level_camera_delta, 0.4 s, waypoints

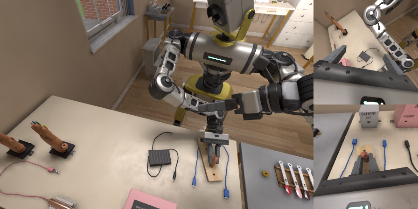R 253 623 234, -10 54 -84, -99 -11 5, 18. L 167 310 277, -68 62 39, 71 44 55, 110. Base. Camera 1471, 1 74 67, 100 -1 0

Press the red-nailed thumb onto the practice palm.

R500492500500500500482 L500500500 B500500500
